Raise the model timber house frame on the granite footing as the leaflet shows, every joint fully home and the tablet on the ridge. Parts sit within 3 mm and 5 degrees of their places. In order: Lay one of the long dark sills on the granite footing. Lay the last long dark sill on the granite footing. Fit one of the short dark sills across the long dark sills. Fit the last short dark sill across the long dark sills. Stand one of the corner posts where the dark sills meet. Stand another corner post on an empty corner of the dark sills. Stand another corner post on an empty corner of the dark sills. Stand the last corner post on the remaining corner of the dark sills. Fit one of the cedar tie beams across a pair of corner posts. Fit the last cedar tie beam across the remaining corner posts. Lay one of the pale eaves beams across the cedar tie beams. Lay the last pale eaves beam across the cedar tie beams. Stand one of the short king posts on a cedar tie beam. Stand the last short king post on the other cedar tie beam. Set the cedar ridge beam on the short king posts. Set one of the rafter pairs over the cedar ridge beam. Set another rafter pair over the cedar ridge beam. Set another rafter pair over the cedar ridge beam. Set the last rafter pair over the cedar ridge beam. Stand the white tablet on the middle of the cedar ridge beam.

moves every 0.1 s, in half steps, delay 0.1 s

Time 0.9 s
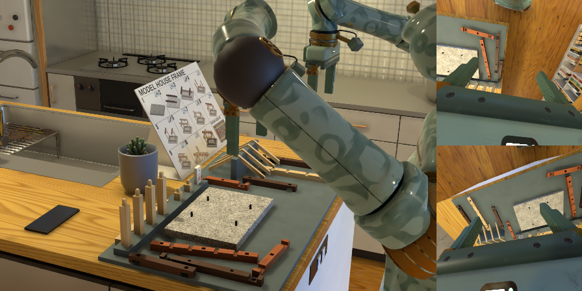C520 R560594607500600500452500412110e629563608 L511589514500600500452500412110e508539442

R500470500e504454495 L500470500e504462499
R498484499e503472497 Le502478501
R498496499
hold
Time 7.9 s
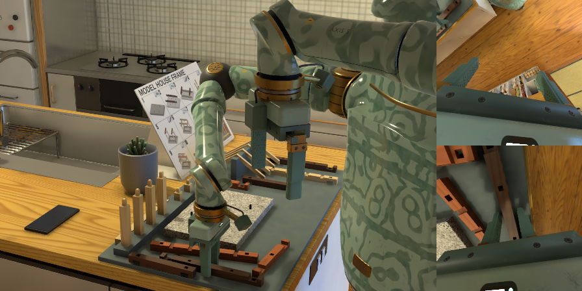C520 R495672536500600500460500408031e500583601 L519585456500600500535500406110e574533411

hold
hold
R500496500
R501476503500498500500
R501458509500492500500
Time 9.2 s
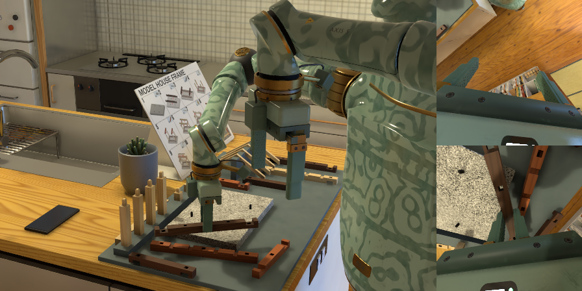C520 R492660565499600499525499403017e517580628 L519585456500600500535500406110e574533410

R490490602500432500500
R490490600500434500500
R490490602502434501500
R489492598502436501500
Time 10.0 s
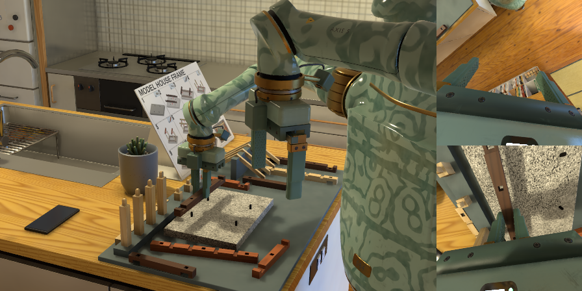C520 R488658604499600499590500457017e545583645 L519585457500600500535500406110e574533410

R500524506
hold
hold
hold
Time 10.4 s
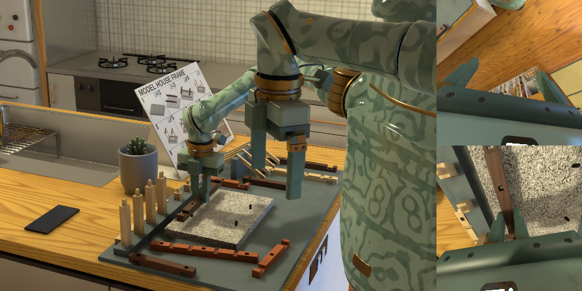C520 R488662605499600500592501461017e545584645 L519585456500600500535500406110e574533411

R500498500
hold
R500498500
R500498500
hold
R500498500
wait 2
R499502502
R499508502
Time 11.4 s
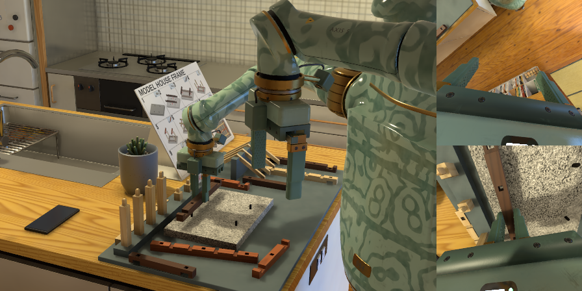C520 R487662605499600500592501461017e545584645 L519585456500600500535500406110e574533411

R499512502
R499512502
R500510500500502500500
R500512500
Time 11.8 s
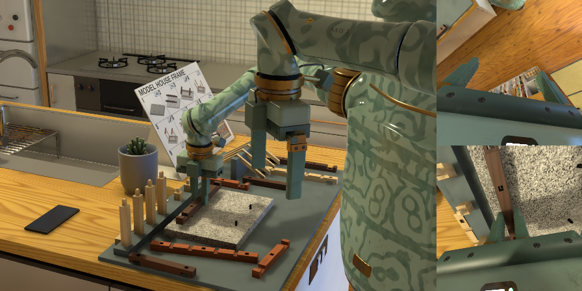C520 R487665606499600500592500461017e544584645 L519585456500600500535500406110e574533411

R500512500
R500512500
hold
R502500501
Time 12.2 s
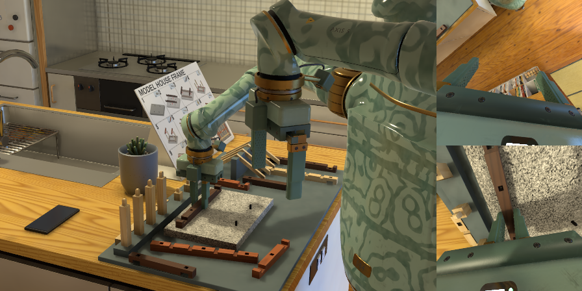C520 R487667606500600500592500460017e543584645 L519585456500600500535500406110e574533411

hold
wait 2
R500500500500500500514
hold
hold
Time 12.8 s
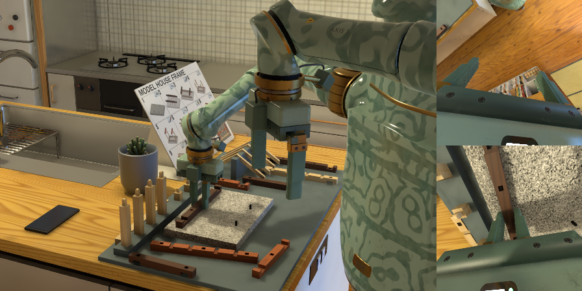C520 R487667606499600500592500460019e543584645 L519585456500600500535500406110e574533411

hold
R503486503
R506464506500502500500
R519456519500510500500e542508513
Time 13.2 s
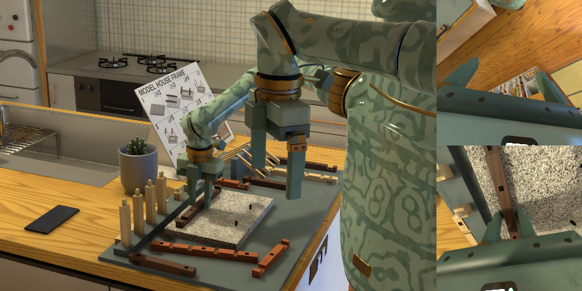C520 R487665606499600500592500460031e543584645 L519585456500600500535500406110e574533411

R535466538500522500500e564518518
R553480559500532500500
R567492574501538498500
R573500583499542497500
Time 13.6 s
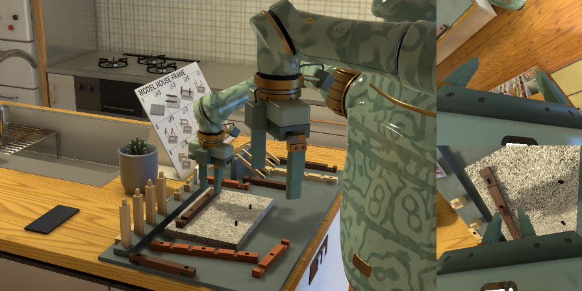C520 R496659616499600500583501444031e556586649 L519585456500600500535500406110e574533411

R573500583498544499500e604512505
R573500583501544498500e603512498
R575500583501544498500e596508491
R573498583500544500500e589500487
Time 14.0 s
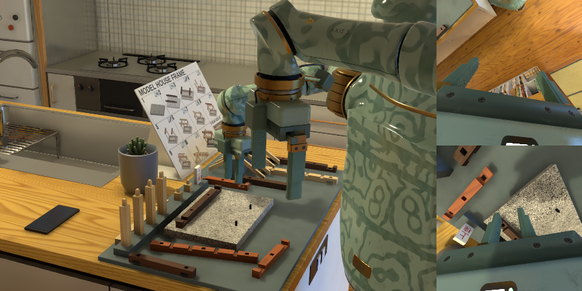C520 R511659634499600500561500421031e579589650 L519585456500600500535500406110e574533411

R573500583501544498500e580500484
R573500583501544498500e572502481
R573500583501544498500e565500478
R573500583500544500500e559498478
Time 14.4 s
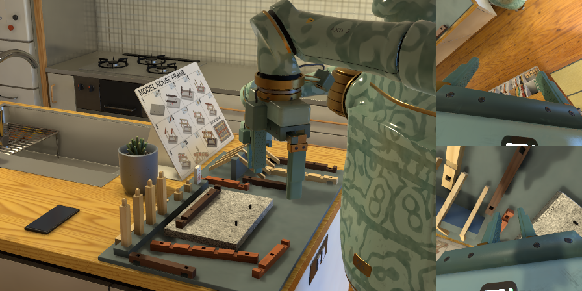C520 R526658651500600499533500406031e597590646 L519585456500600500535500406110e574533410

R575502583500544500500e550496479
R573504583501544498500e540496482
R572504585501544498500e531504483
R570504584501544498500e526502486
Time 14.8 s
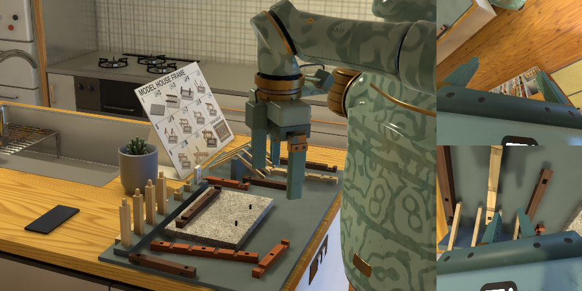C520 R542659669500600499501499400031e607589642 L519584456500600500535500406110e574533410

R573506583500544500500e519504490
R568506579502542501500e510500495
R562512571501536498500e501508498
R543520551501526498500
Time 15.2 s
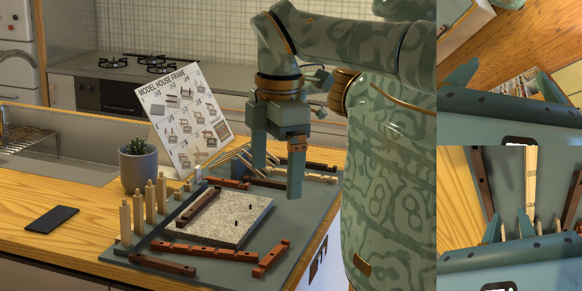C520 R557660686499600499470499405031e611590640 L520585456500600500535500406110e574533410

R524534529503516499500
R509532512e492510504
R503516503e494500504
R502502501500500500500
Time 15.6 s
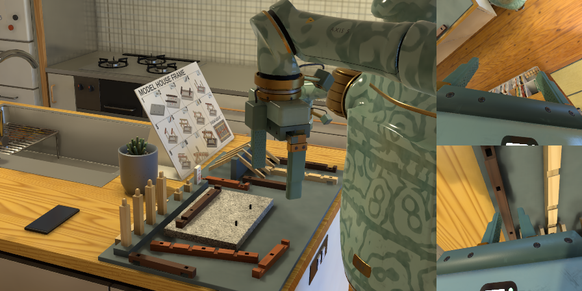C520 R561665692500600500461499408031e610593640 L519585457500600500535500406110e574533411

hold
hold
R499502508504500501500
R500506513e497492503
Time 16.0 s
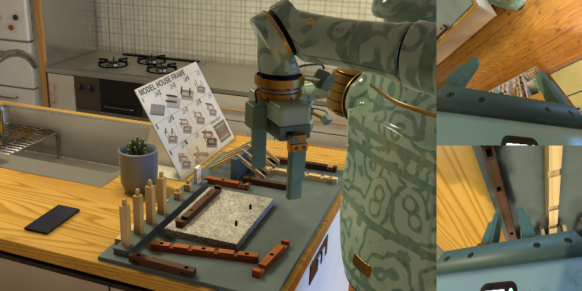C520 R562666692500600500461500408031e610592640 L519585456500600500535500406110e574533411

R500512511504500499500e494490506
R499516504e494494504
R500518500e494498504
R501518498e495498502
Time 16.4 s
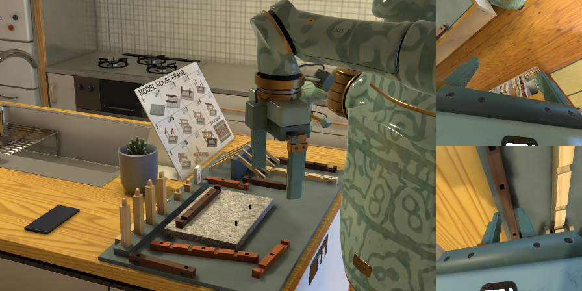C520 R561669694500600502461502408031e608591641 L519585456500600500535500406110e574533411

R502510501e497498503
hold
hold
hold
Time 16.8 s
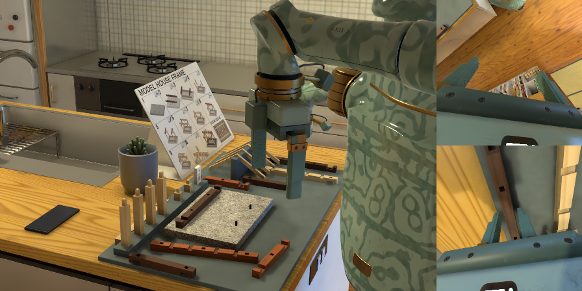C520 R562671694500600502461502408031e608591641 L519585456500600500535500406110e574533410

R498500499499500502469
hold
hold
hold
R501494498
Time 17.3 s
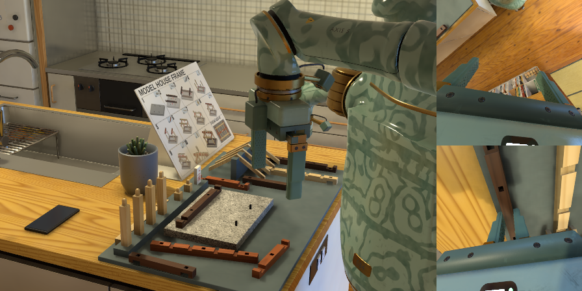C520 R562671694499600502461501408017e608591641 L519585456500600500535500406110e574533410

R503472499
R503448499
R503422499
R500410494500498500500
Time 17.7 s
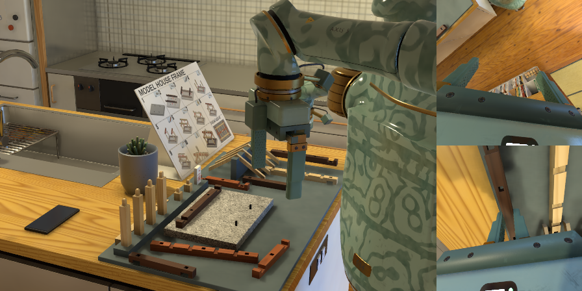C520 R562663694499600502461501408017e609588641 L519585457500600500535500406110e574533411

R491422478500490500500e515454493
R479450457498482499500e513472492
R467476431498470499500
R458492413498460499500e509468493
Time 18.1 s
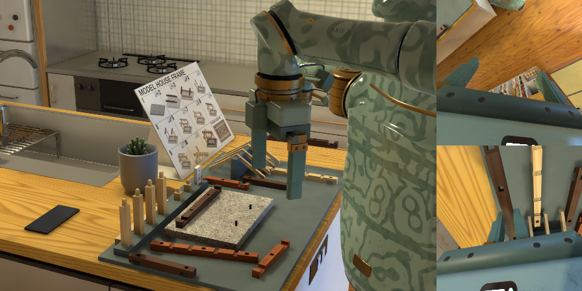C520 R559650687499600502469502405017e612578639 L519585456500600500535500406110e574533411

R453498403498456499500e501462496
R454502397498454499500
R454504397498454499500
R453506399498452499500
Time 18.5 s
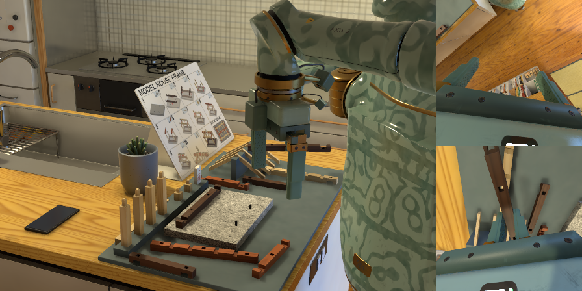C520 R549650667500600502501502400017e613572638 L519585456500600500535500406110e574533411

R451508398498452499500e481504512
R451508398498454499500e471510517
R450508400500454500500e459508521
R452506401499454502500e452508523
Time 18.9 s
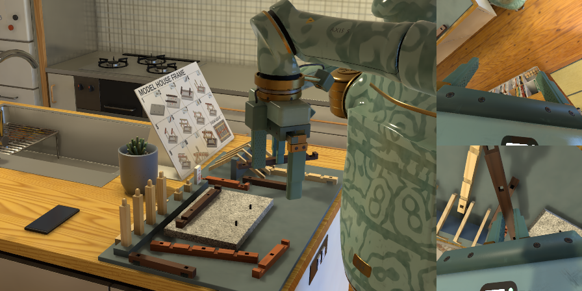C520 R539652646500600501534501406017e609572641 L519585456500600500535500406110e574533411

R452506401497454501500e440510526
R452506401498454499500e426512529
R454506401500454500500e412512526
R452506401500454500500e402512525
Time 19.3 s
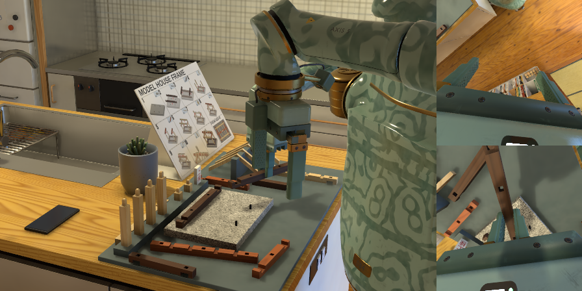C520 R529653625500600501564501423017e596574647 L519585456500600500535500406110e574533411

R452506401498454499500e392516519
R454506401498454499500e384522510
R457508411499460502500
R465514424499466502500
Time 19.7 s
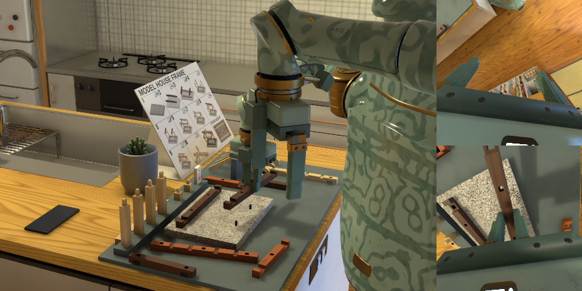C520 R519655604500600500585500448017e573577651 L519585456500600500535500406110e574533410

R477526452500478500500
R490536475500488500500
R496526492
hold
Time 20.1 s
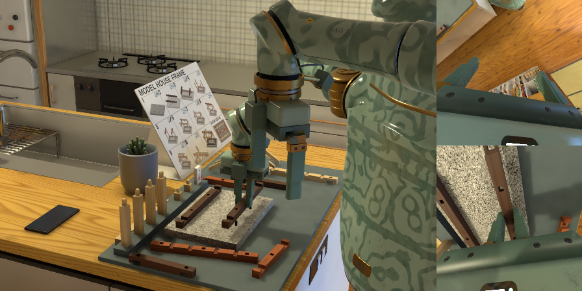C520 R515661594500600501592500461017e556580649 L519585456500600500535500406110e574533411

hold
hold
R503504499497500501500
R503512499
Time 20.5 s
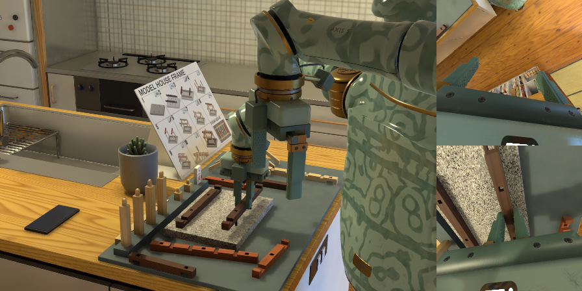C520 R515661594500600500592500460017e556580649 L519585456500600500535500406110e574533410

R500514500
R500512500
R500512500
R500512500
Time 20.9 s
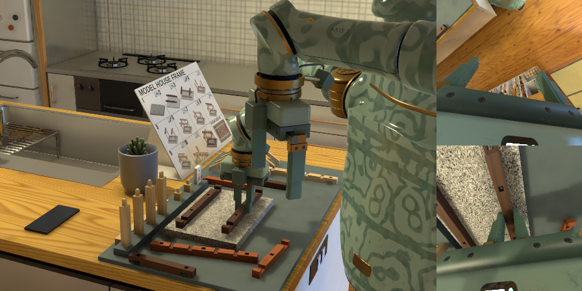C520 R515664594499600499592500461017e555580649 L519585456500600500535500406110e574533410

R500512500
R500512500
hold
R500500500
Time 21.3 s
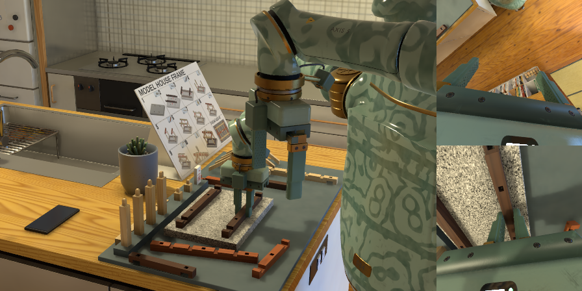C520 R515667594499600499592500461017e554581648 L519585456500600500535500406110e574533410

hold
hold
R500500500500500500514
hold
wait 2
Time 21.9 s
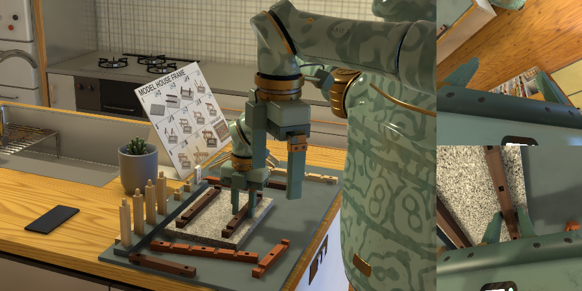C520 R515667594499600499592500461031e554581648 L519585456500600500535500406110e574533410

R501488498
R498466495500496500500
R486458485500486500500
R471466467500472500500
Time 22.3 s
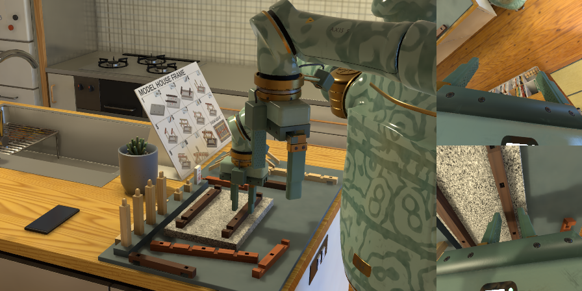C520 R514663593499600499593500463031e554580649 L519585456500600500535500406110e574533410

R455478448502456501500
R438490434502444501500
R433496426500438500500
R431498425500436500500
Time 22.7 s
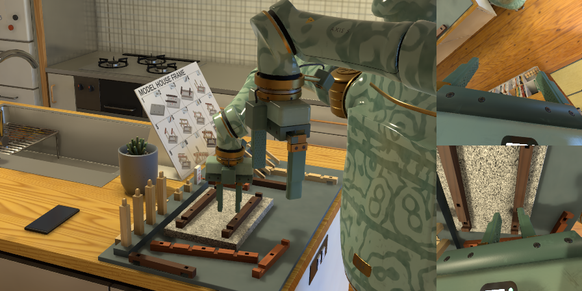C520 R504659582500600499600500496031e541583644 L519585456500600500535500406110e574533411

R433498426500434500500e409510440
R432498423499434502500
R432498423499436502500
R432498423501436503500
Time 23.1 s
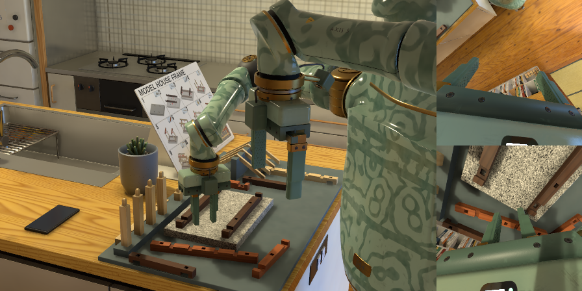C520 R489659565500600499591500542031e522585632 L519585456500600500535500406110e574533411

R432498423501436503500
R432496423499436502500
R437500431499440502500
R445508440499448502500
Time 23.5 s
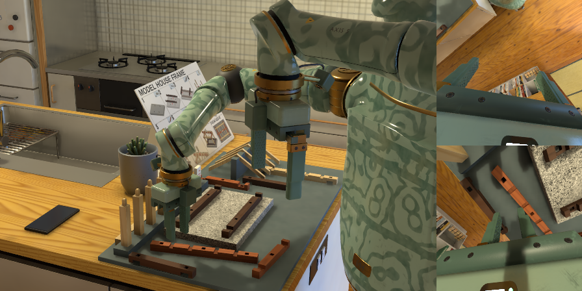C520 R475659549500600500562500579031e508588616 L519585456500600500535500406110e574533411

R461520459499464502500
R478530478499480502500
R490530492
R498518499499498502500
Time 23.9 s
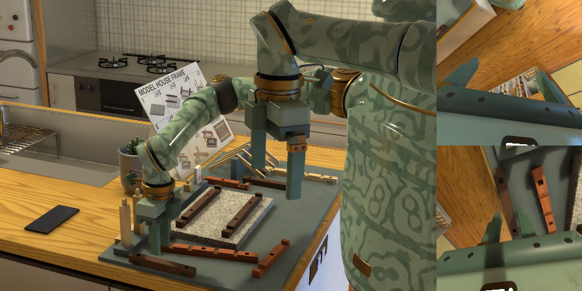C520 R468664541500600500542500591031e502592605 L519585456500600500535500406110e574533410

hold
hold
hold
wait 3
R502500501
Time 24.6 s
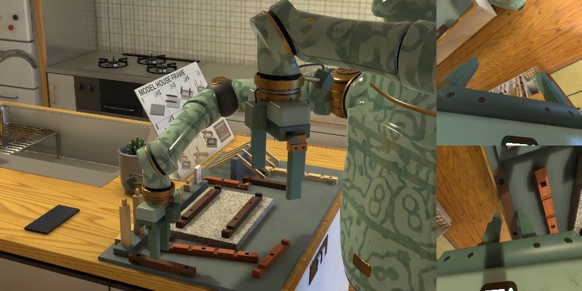C520 R468665541500600499541501591031e502593604 L519585456500600500535500406110e574533410

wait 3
R505512498
R508524496499502497500
R506526496
R501520498498500499500
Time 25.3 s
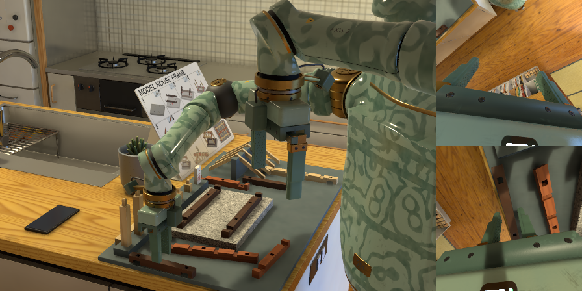C520 R469668541501600499542500591031e502594604 L519585456500600500535500406110e574533410

R500520500
R500518500e499502497
hold
R500502500
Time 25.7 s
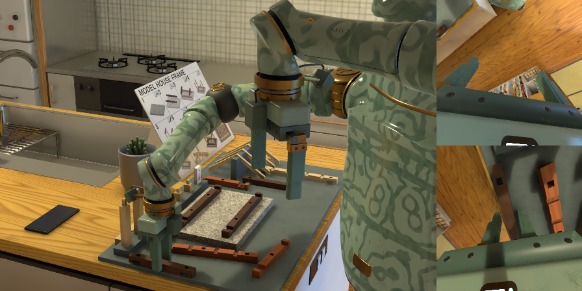C520 R469672540501600498542501591031e502596603 L519585456500600500535500406110e574533410

hold
hold
R502500501500500500469
hold
hold
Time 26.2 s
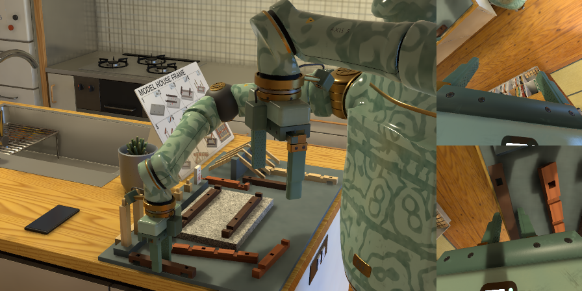C520 R469673540501600498542501591024e502596603 L519585456500600500535500406110e574533411

hold
R501486503
R506464508
R517452525
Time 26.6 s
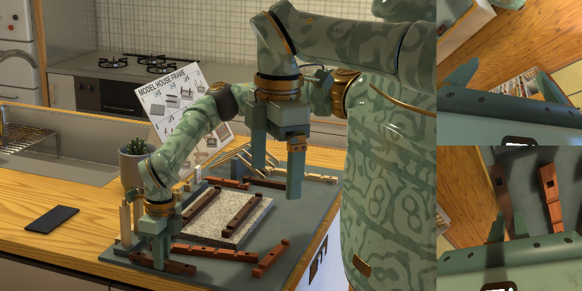C520 R469671541501600498542501591017e502596603 L519585456500600500535500406110e574533411

R533456550
R546464573500498500500
R554470587
R559470593501498498500
